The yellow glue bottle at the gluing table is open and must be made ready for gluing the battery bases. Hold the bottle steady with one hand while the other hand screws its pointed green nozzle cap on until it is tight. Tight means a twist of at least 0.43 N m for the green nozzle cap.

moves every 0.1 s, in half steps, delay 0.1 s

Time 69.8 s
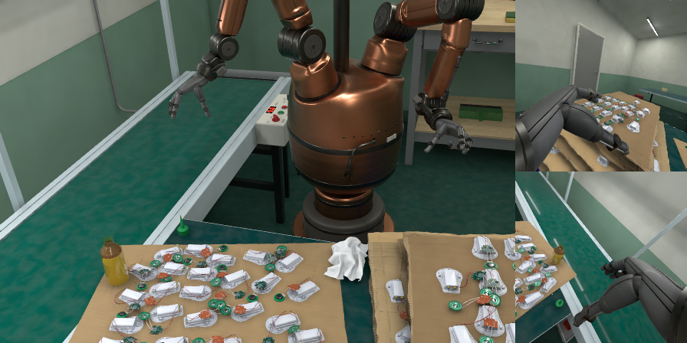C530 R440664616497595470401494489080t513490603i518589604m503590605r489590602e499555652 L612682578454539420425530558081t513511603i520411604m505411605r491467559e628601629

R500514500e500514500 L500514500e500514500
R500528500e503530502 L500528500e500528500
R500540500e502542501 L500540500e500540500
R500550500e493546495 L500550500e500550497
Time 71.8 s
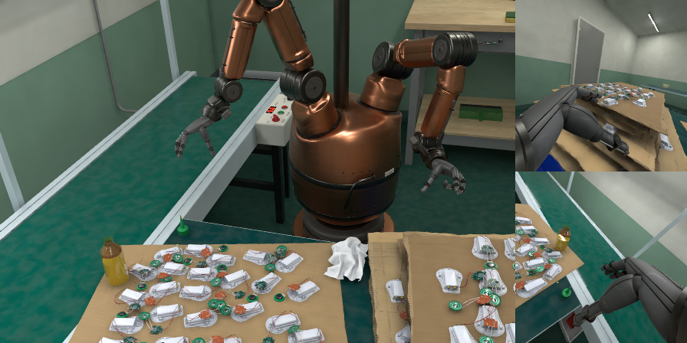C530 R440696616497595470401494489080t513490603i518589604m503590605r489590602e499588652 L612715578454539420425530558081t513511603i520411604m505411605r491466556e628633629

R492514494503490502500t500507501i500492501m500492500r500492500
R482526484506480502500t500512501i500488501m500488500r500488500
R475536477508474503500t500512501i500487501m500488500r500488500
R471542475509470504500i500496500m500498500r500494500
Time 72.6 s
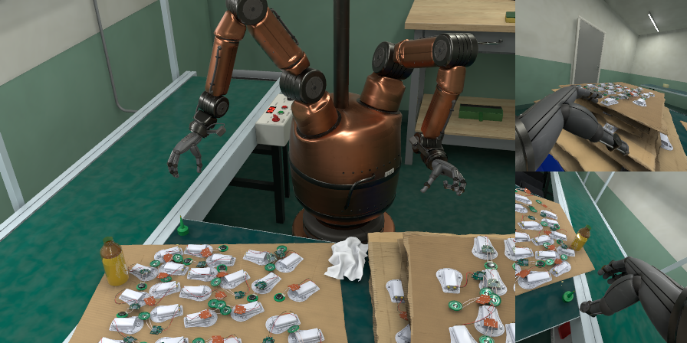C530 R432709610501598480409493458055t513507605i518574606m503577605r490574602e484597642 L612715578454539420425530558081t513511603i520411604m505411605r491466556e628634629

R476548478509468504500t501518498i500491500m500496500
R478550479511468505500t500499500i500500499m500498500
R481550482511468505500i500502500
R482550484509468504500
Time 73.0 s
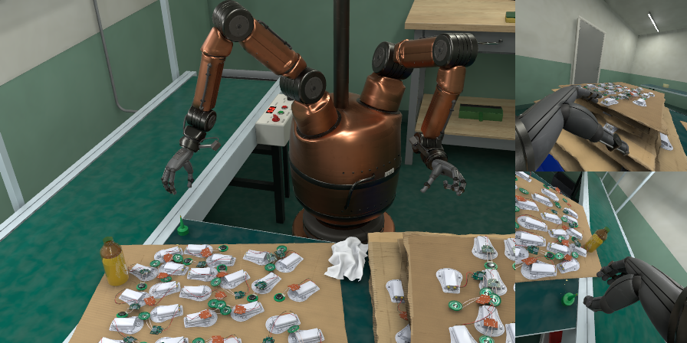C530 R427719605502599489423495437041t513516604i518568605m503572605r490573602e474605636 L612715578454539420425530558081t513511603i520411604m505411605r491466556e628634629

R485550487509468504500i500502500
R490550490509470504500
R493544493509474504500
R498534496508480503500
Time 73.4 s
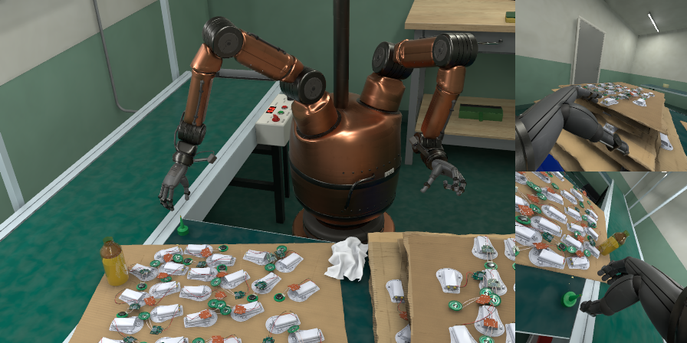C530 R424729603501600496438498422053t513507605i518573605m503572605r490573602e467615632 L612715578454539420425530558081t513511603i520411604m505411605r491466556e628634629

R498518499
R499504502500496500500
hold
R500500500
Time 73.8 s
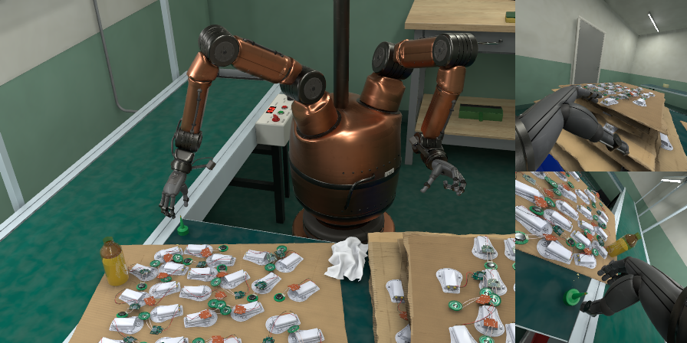C530 R423735602500600500448500415053t513506605i518573605m503572605r490573602e464619630 L612715578454539420425530558081t513511603i520411604m505411605r491466556e628634629

R500504500
R505522503
R507542507
R505556506
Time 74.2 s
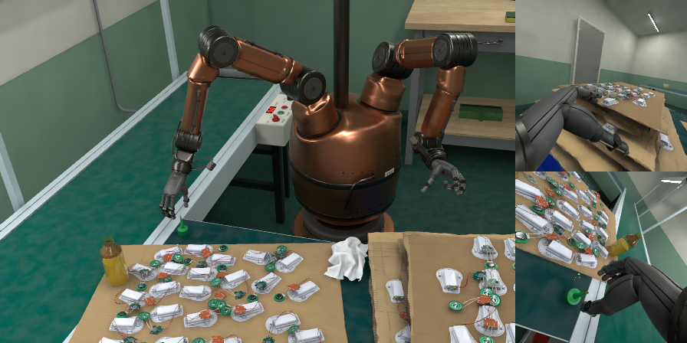C530 R424737602500600500448500415053t513506605i518573605m503572605r490573602e463621630 L612715578454539420425530558081t513511603i520411604m505411605r491466556e628634629

R502560504t500503500i500496500m500497500r500496500
R502554501t500510499i500494500e480546490
R500542500t500503500i500497500r500497500e484536496
R499532502t501513499i500492500m500495500
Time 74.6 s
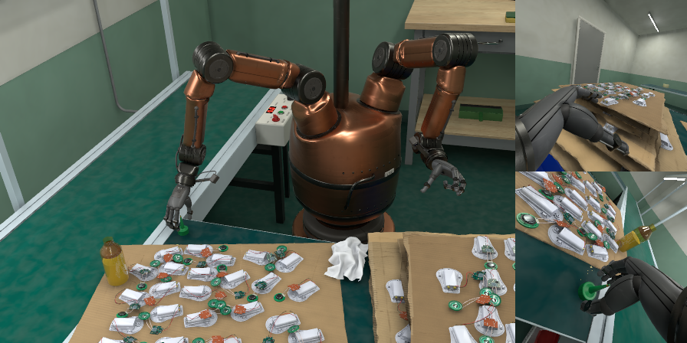C530 R424749603500600500448500415048t513509605i518570605m503570605r490571602e459631627 L612715578454539420425530558081t513511603i520411604m505411605r491466556e628634629

R500524500t500497500i500501500m500499500
hold
R502504501m500502500
hold
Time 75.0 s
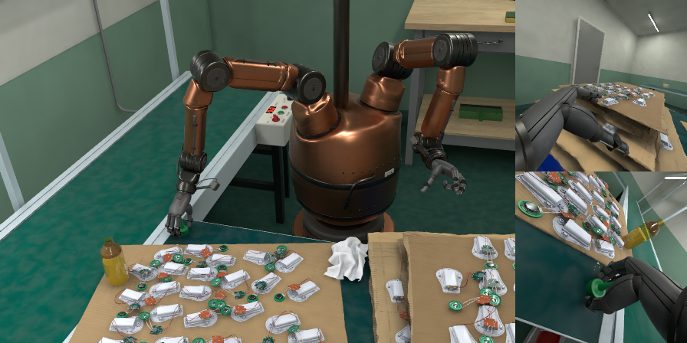C530 R424755603500600500448500415042t513513604i518567605m503568605r490570602e457635626 L612715578454539420425530558081t513511603i520411604m505411605r491466556e628634629

hold
R500498500t500507500i500494500m500494500r500494500
R500496500499502502500t500512500i500488500m500488500r500488500
Rt500503500i500496500m500496500r500494500
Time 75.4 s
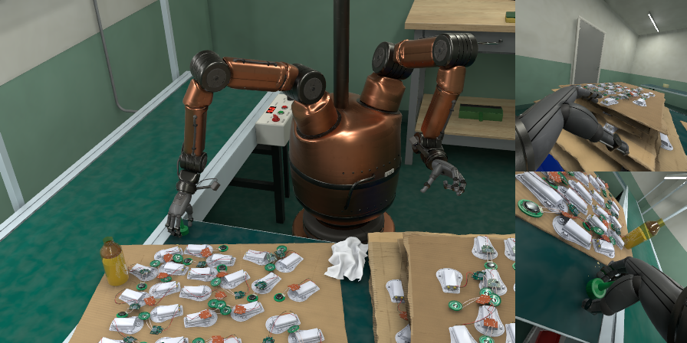C530 R424755603500600500448500415041t513512604i518566605m503566605r490567602e457636626 L612715578454539420425530558081t513511603i520411604m505411605r491466556e628634629

Rt501510498i500495499m500498499r500494500
Rt502522494i500489497m500495498r500496500
Rt504534487i499481495m500489497
Rt503531487i499481494m500488496r500497500
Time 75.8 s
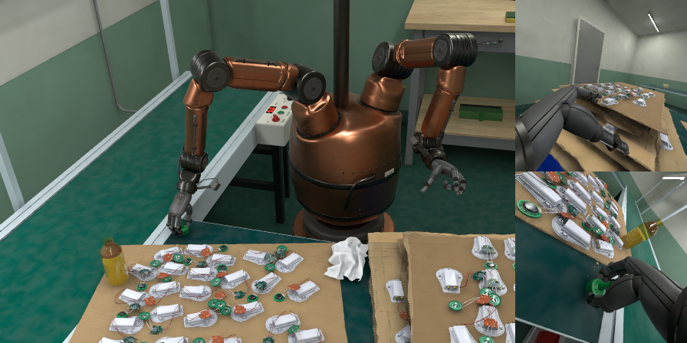C530 R424754603499600500447499415027t513521603i518560605m503562605r490559602e457635626 L612715578454539420425530558081t513511603i520411604m505411605r491466556e628634629

Rt503530487i499480494m501487496r500498500
Rm501486496r500498500
R500496500
R502478501t502528488i499481494m501487496
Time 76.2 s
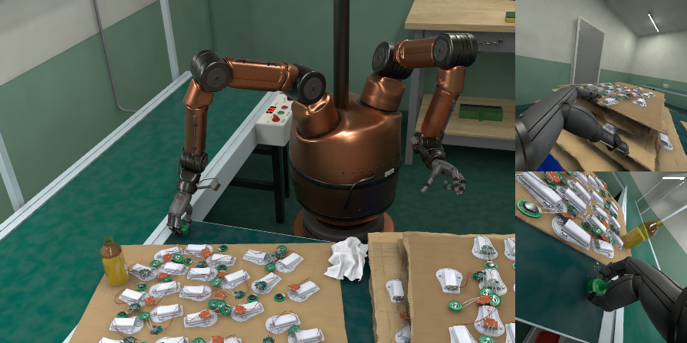C530 R424754603499600500447499415024t514524604i518559605m503562605r490556602e457635626 L612715578454539420425530558081t513511603i520411604m505411605r491466556e628634629

R502454501500504500500t502525490i499484495m501488496
R500436500500516500500t501522492i499486496m501489497
R498426496501528498500t501520493i499487497m501490497
R496420492501534498500t501519494i499488497
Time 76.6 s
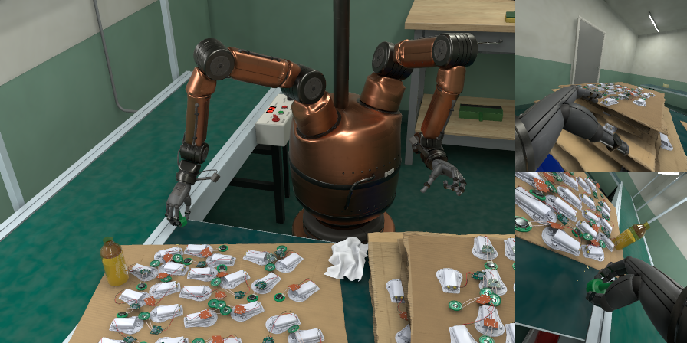C530 R424744603499600500440499420024t513523604i518559605m503561605r490555602e460627627 L612715578454539420425530558081t513511603i520411604m505411605r491466556e628634629

R493418490500534500500t500518494m501491497
R486422482500534500500t500517495i499489497
R479426475500536500500t501516495i499490497
R474434464500536500500
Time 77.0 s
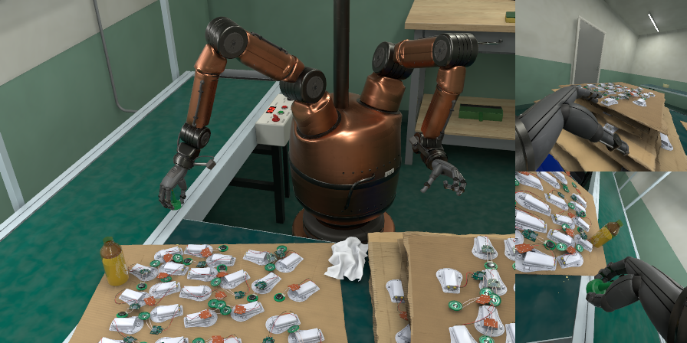C530 R422727600500600500422500438025t512522604i518559605m504561605r490555602e470613629 L612715578454539420425530558081t513511603i520411604m505411605r491466556e628634629

R470440456500532500500t502518494
R461448445500524500500t502521493i499488497
R452456436500516500500t502524491i499486496m500490497
R445466429t502526490i499485496
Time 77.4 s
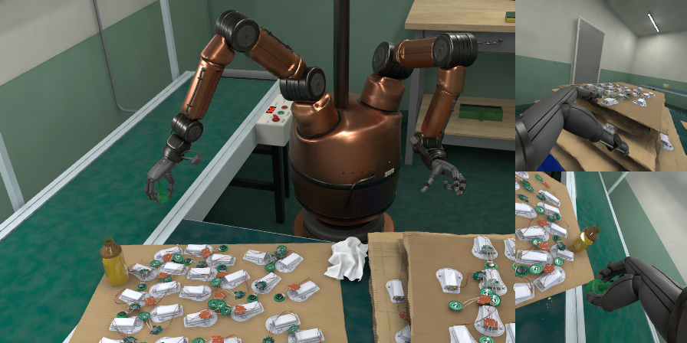C530 R414715590500600500410500456025t513522604i518558605m504561605r490555602e478608625 L612715578454539420425530558081t513511603i520411604m505411605r491466556e628634629

R439474424t502527490i499484496m500488497r500498500
R438484421i499484495
R439490420t502525490
R439496420499494502500t502522492i499487496m501489496r500496499
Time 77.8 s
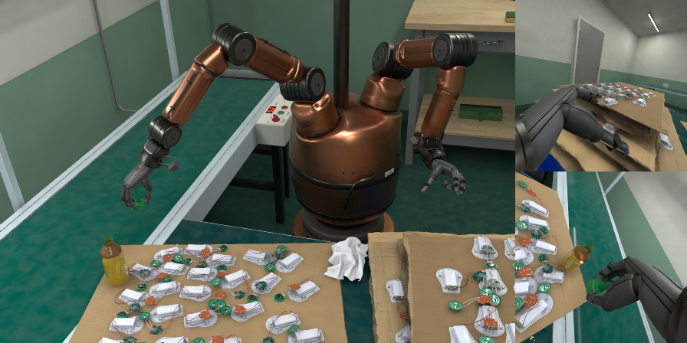C530 R401710573500600500410500457024t513523604i518558605m503561606r489554603e475615619 L612715578454539420425530558081t513511603i520411604m505411605r491466556e628634629

R438502421500486503500t501519494i499489497m501491497r500497499
R441504428499484502500t501516495i499491497r500498499
R449506437499486502500t500515496i499491498m501492498r500501500
R461504452499490502500t500515496i499492498
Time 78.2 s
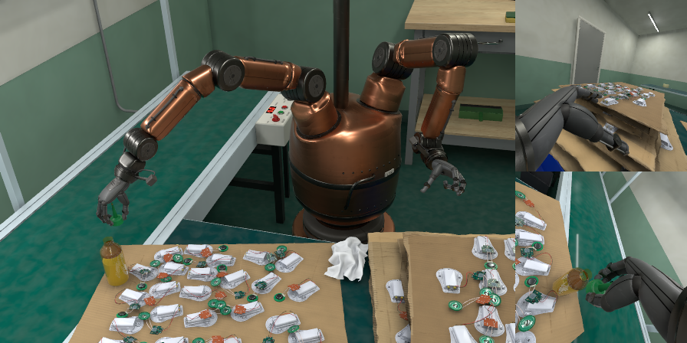C530 R389711557500600500414500449025t513522604i518558605m503561605r489553602e467631615 L612715578454539420425530558081t513511603i520411604m505411605r491466556e628634629

R471504465499492502500r501500500
R484500481t501517495i500491498r500498499
R495500494t501518495i500490498
Rt501520494i499489497
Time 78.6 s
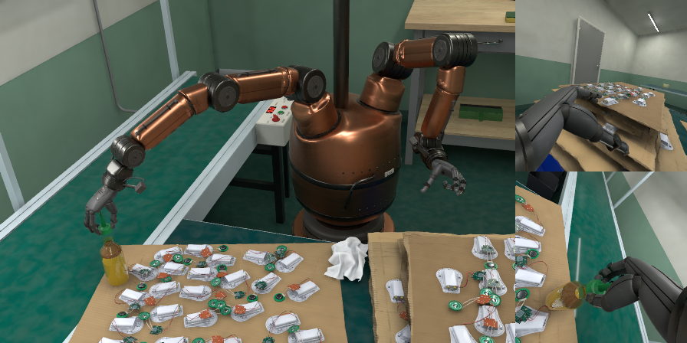C530 R384712551499600500416500445025t513521604i518558605m503560605r490553602e462646613 L612715578454539420425530558081t513511603i520411604m505411605r491466556e628634629

Rt502521493i499489497m500491497
R500500500t502520494
R500506497
R501514496
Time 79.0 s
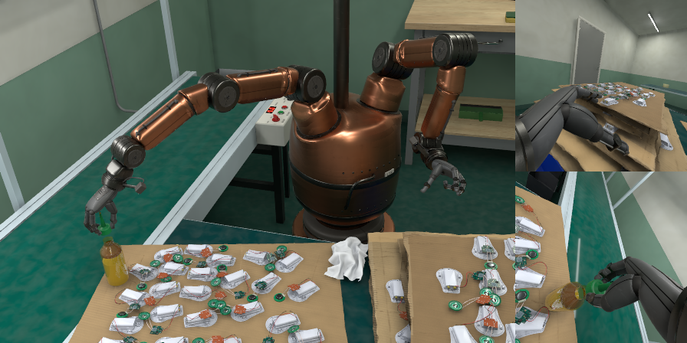C530 R384712550499600500416499445025t513522604i518558605m503560605r489553601e462646613 L612715578454539420425530558081t513511603i520411604m505411605r491466556e628634629

R503518495
R502516497t501519494i499490497
R500510500
hold
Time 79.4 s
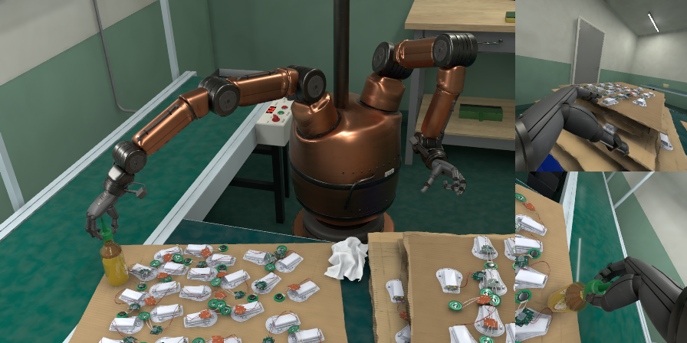C530 R384716549499600500416499445025t513521604i518558605m503560605r489552601e462649612 L612715578454539420425530558081t513511603i520411604m505411605r491466556e628634629

R500500500
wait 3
R500500503
R503502502
R503504502t500520494
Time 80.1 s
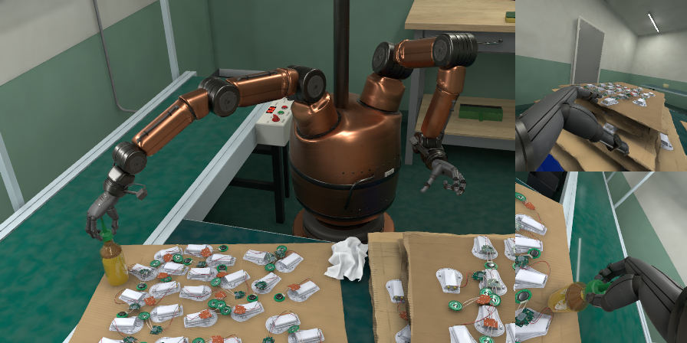C530 R384716549499600500416499445025t513521604i517558605m503560605r489552601e462649612 L612715578454539420425530558081t513511603i520411604m505411605r491466556e628634629

R503506502
R500506503
R500504500
R500504500t500519494r500500501
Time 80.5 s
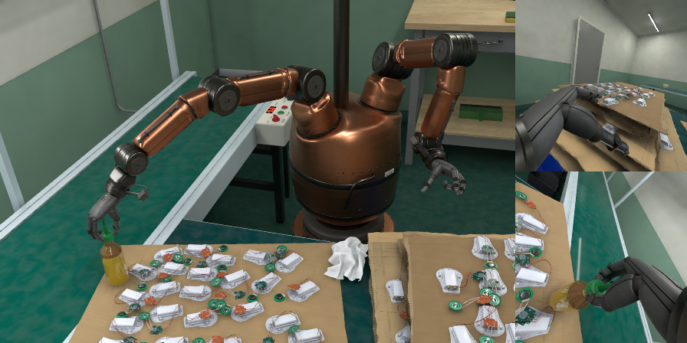C530 R385717550499600500416499445025t513521604i517558605m503560605r489552601e462648612 L612715578454539420425530558081t513511603i520411604m505411605r491466556e628634629

R500504500
R500506500
R500506500
R500500500r500501500
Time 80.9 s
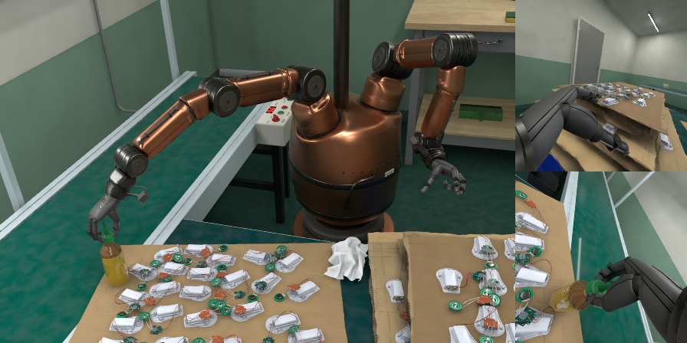C530 R385718550499600500416499445025t512521604i517558605m503560605r489553602e462649612 L612715578454539420425530558081t513511603i520411604m505411605r491466556e628634629

hold
hold
hold
Rr501499500
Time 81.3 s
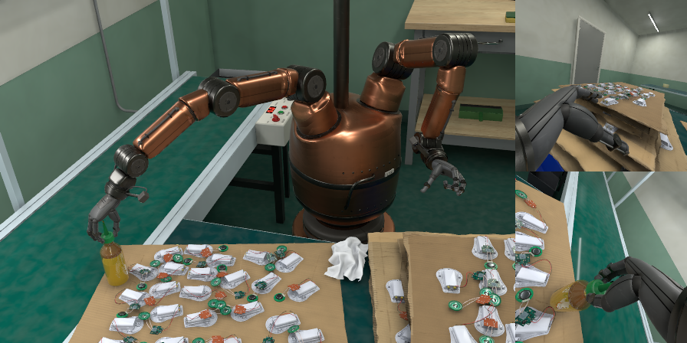C530 R385718550499600500416499445025t512521604i517558605m503560605r489554602e462649612 L612715578454539420425530558081t513511603i520411604m505411605r491466556e628634629

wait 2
R499498502
R499496502
hold
R499500502
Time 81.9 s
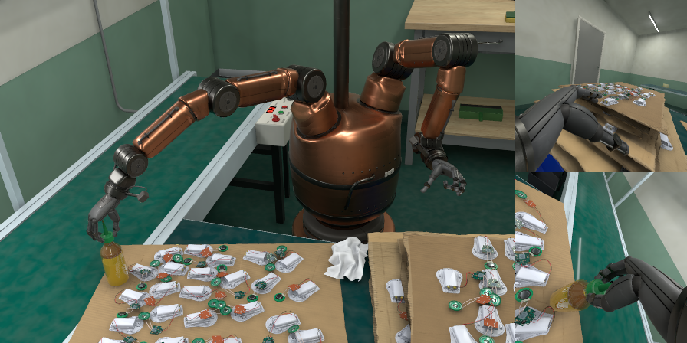C530 R385718550499600500416499445025t512521604i517558605m503560605r490554603e462649612 L612715578454539420425530558081t513511603i520411604m505411605r491466556e628634629

R499504502
R500506500
R500504500t502520494
R500504500
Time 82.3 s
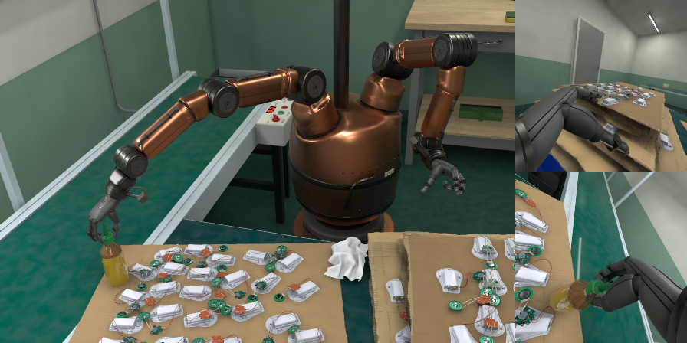C530 R384719550499600500416499445025t512521604i517558605m503560605r490554603e461650612 L612715578454539420425530558081t513511603i520411604m505411605r491466556e628634629

R500504500
R500504500
R502504501
R502506501
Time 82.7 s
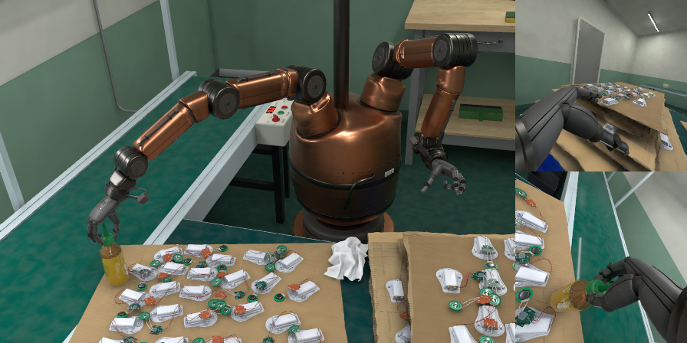C530 R384720550499600500416499445025t512521604i517558605m503560605r490553603e461651612 L612715578454539420425530558081t513511603i520411604m505411605r491466556e628634629

R500500500
hold
hold
hold
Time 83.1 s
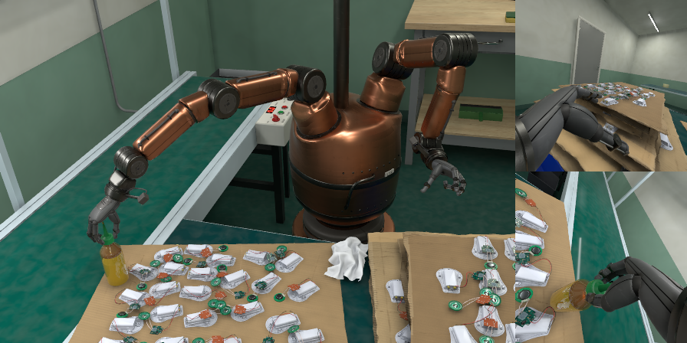C530 R384720550499600500416499445025t512521604i517558605m503560605r490553603e461651612 L612715578454539420425530558081t513511603i520411604m505411605r491466556e628634629

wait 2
Rt501515496i500492498m501494498
Rt500505499i500497500m500498500
Rt500499500i500501500m500501500r500501500
Rt500497500i500503500m500503500r500504500
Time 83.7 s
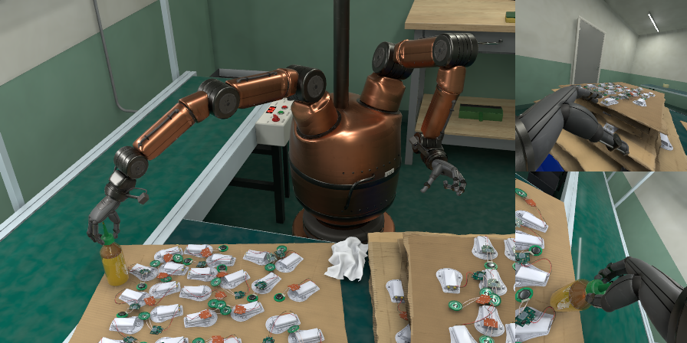C530 R384720550499600500416499445026t513520604i518558605m503561605r490553603e461651612 L612715578454539420425530558081t513511603i520411604m505411605r491466556e628634629

Rt500496500i500505500m500505500r500506500
Rt500482500i500518500m500516500r500520500
Rt500471499i500527500m500526500r500530500
Ri500522499r500529499
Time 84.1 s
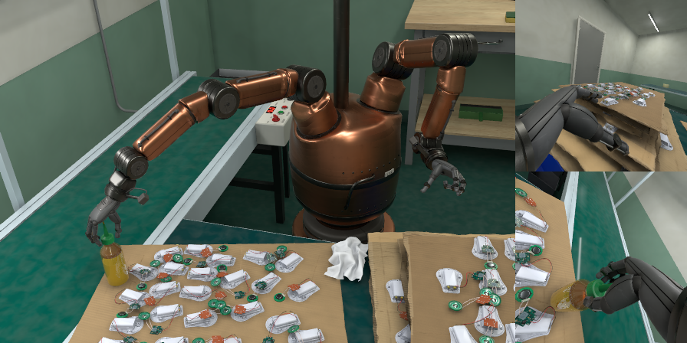C530 R384720550499600500416499445048t512510605i518570606m503571606r490566603e461651612 L612715578454539420425530558081t513511603i520411604m505411605r491466556e628634629

hold
Ri500504499
Rm501502500
hold
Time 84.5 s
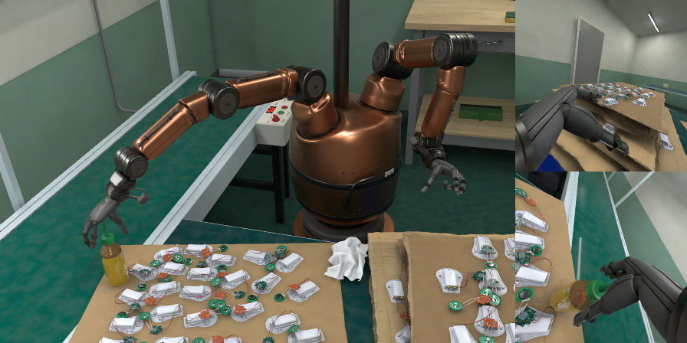C530 R384720550499600500416499445080t512490603i518585606m503589605r490590602e461651612 L612715578454539420425530558081t513511603i520411604m505411605r491466556e628634629

hold
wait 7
R500496503
R500482503498502499500
R500468503494504498500
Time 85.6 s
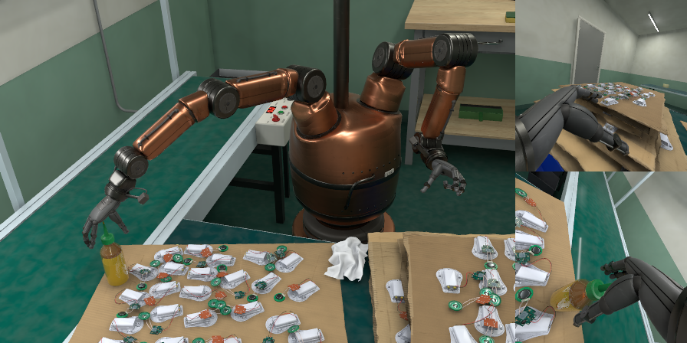C530 R384719550499600500416499445080t512489603i518588605m504590606r490590602e461650612 L612715578454539420425530558081t513511603i520411604m505411605r491466556e628634629

R496468509485512497500
R493478520476518495500
R494490525472520495500
R495496528469520495500
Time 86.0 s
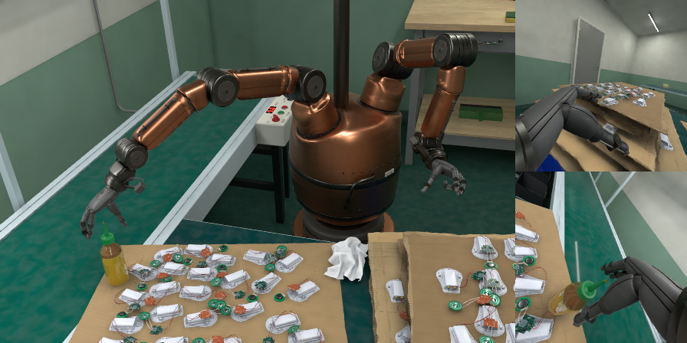C530 R384714552501599487411495454080t512489603i518588605m504590606r490590602e461643614 L612715578454539420425530558081t513511603i520411604m505411605r491466556e628634629

R496502529472520495500
R498506530472520495500
R502510528472520495500
R502514528472520495500
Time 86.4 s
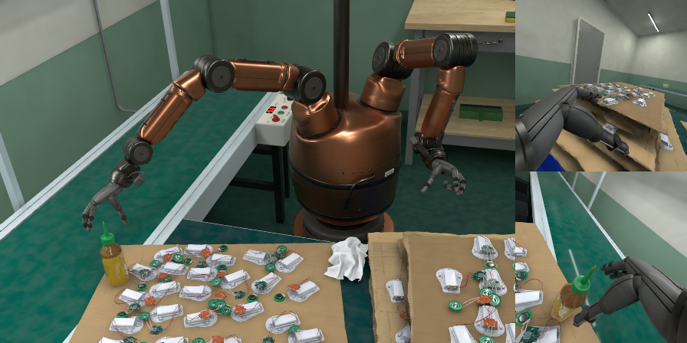C530 R383715558501594466405490470080t512489603i518588605m504590606r490590602e459636622 L612715578454539420425530558081t513511603i520411604m505411605r491466556e628634629

R504516525472520495500
R508518523472520495500
R510520520470520493500
R510522517470520493500
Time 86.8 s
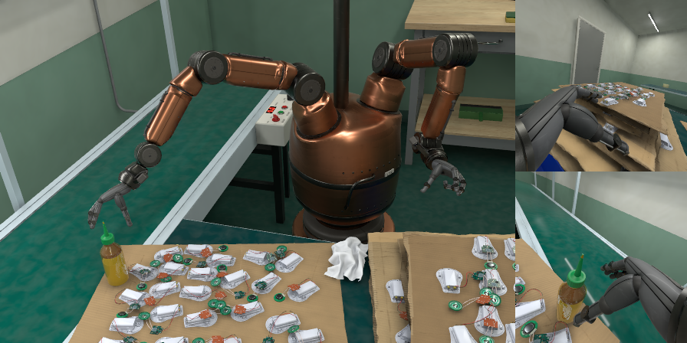C530 R384718562498585447401489487080t512489603i518588605m504590606r490590602e455635631 L612715578454539420425530558081t513511603i520411604m505411605r491466556e628634629

R510524514471522496500
R512526511471522496500
R511526508472520495500
R510526507472520495500
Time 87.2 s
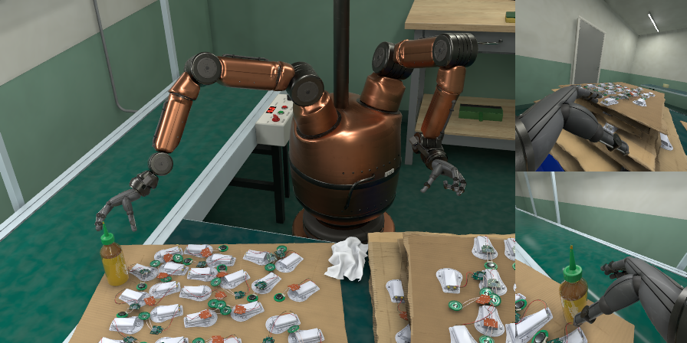C530 R386722565491573432400491503080t512489603i518588605m504590606r490590602e450639639 L612715578454539420425530558081t513511603i520411604m505411605r491466556e628634629

R509526504472520495500
R509526501472518495500
R506522499476516495500
R502518497482512497500
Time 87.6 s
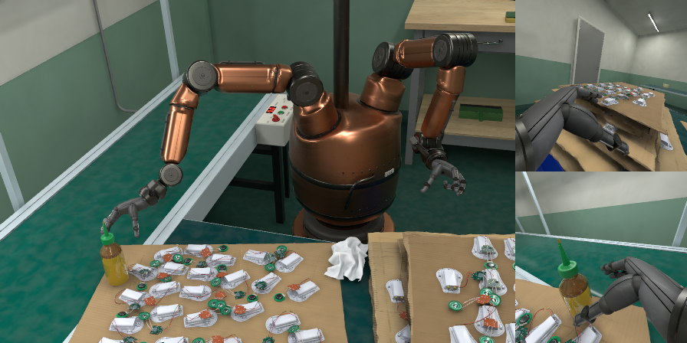C530 R388728565483558421402497519080t512489603i518588605m504590606r490590602e446647643 L612715578454539420425530558081t513511603i520411604m505411605r491466556e628634629

R501510498491506499500
R500502500496502499500
hold
hold
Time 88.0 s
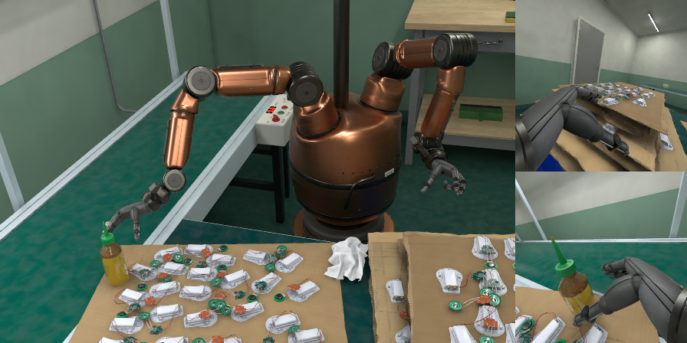C530 R388730565479551417403501525080t512489603i518588605m504590606r490590602e445652644 L612715578454539420425530558081t513511603i520411604m505411605r491466556e628634629

R494514481502500501500
R488526462
R486534451
R483532451t500506502i500496501m500495500r500495500
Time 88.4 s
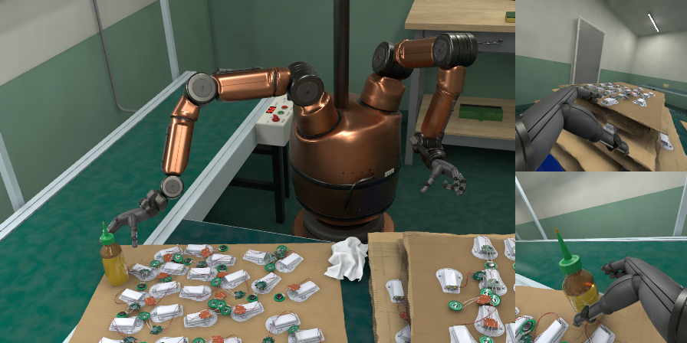C530 R386734559479552417403500525080t512489603i518588605m504590606r490590602e446656640 L612715578454539420425530558081t513511603i520411604m505411605r491466556e628634629

R487528456
R490524463t500505501r500495500
R493518473t500504501i500502499m500501500
R495512479t500515502i500497500m500497500
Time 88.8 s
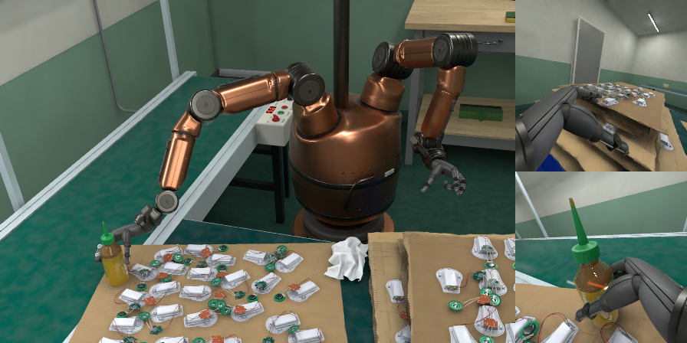C530 R384739551479552417403500525076t513495605i518581607m504585605r490585602e448666632 L612715578454539420425530558081t513511603i520411604m505411605r491466556e628634629

R498504489t501528501i500490501m500493500r500497500
Rt501531499i500487501m500491500
Rt501521499r500497500
Rt501521498i499486501m500496500r500498500
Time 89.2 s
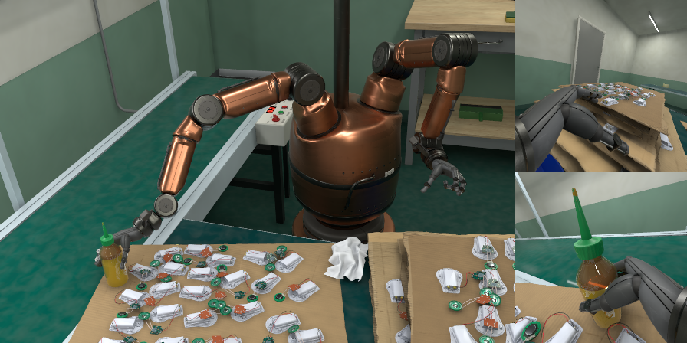C530 R383741548479552417403500525060t513506606i518578607m504580606r490582602e449669630 L612715578454539420425530558081t513511603i520411604m505411605r491466556e628634629

R500500500t501533494i499479500m500494500
Rt501535494i499479500
Rt502538491i499477498m500493500r500497500
hold
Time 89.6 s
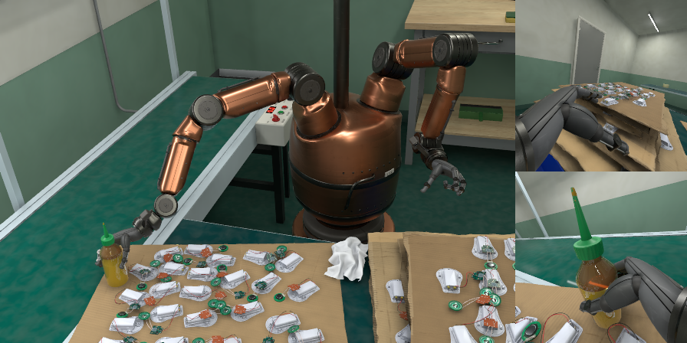C530 R383741548479552417403500525055t513507606i518576608m504573606r490580602e449669630 L612715578454539420425530558081t513511603i520411604m505411605r491466556e628634629

hold
Ri500483498m500493499
hold
Rt501530492m500491499
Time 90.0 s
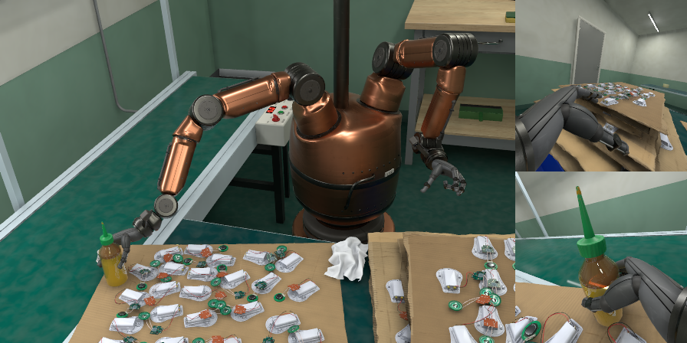C530 R383741548479552417403500525048t514513605i517572607m504574606r490578602e449669630 L612715578454539420425530558081t513511603i520411604m505411605r491466556e628634629

hold
hold
hold
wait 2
R500478500
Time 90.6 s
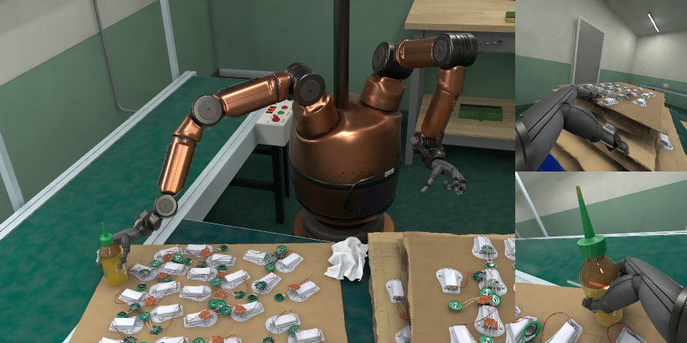C530 R383741548479552417403500525047t513513605i517571606m504574605r490578602e449669630 L612715578454539420425530558081t513511603i520411604m505411605r491466556e628634629

R503452500502498501500
R516428499500490500500
R535416496500482500500
R559424490500478500500
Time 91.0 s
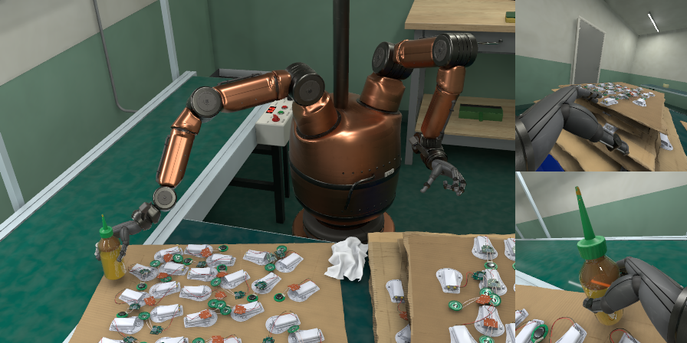C530 R384732548481552417402500522047t512513605i517571606m504574605r490578602e448661632 L612715578454539420425530558081t513511603i520411604m505411605r491466556e628634629

R579440486500476500500
R592456485500476500500e504446522
R599466485500476500500e504456518
R600474488500476500500e506462512
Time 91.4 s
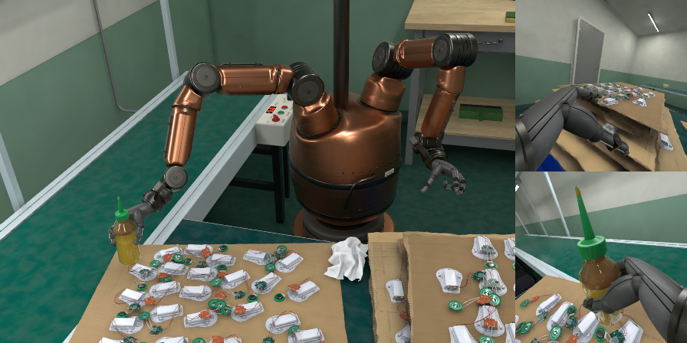C530 R400719545495552415400500505047t512513605i517571606m504574605r490578602e449645636 L612715578454539420425530558081t513511603i520411604m505411605r491466556e628634629

R601476486500476500500e507466510
R603480487500476500500e509472504
R603482490500476500500e510474500
R602484492500476500500e510478497
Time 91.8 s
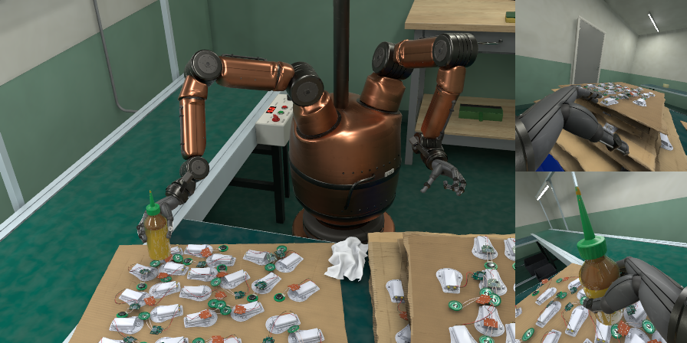C530 R423714542510552415401500488047t511513605i517571606m504574605r490578602e451638638 L612715578454539420425530558081t513511603i520411604m505411605r491466556e628634629

R603486493500476500500e510480497
R603486493500476500500e509482494
R604488496500476500500
R603486497500476500500
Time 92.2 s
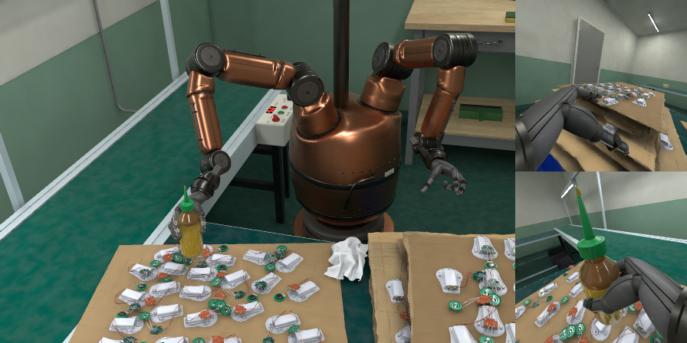C530 R445711540525552418404500471047t511513605i517571606m504574605r490578602e453633638 L612715578454539420425530558081t513511603i520411604m505411605r491466556e628634629

R603490500501476498500
R602490502501476498500
R604490503500476500500
R604490506502476501500
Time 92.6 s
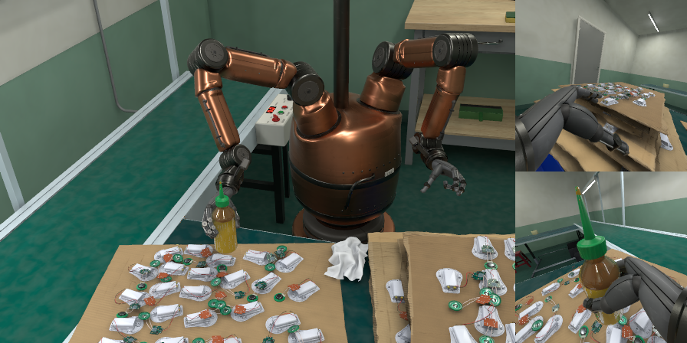C530 R468709540539552424411501455047t511513605i517571606m504574605r490578602e455630635 L612715578454539420425530558081t513511603i520411604m505411605r491466556e628634629

R606490507500476500500e511496481 Lt500495501i500507501m500506500
R603490510500476500500t504530493e510500483 L502492501505502496500t500488501i500514501m500512500
R602492512500476500500e510502480 L503484502509504491500t500488501m500512500
R601492513500476500500 L505474506513504489500t500494500i500504500m500505500
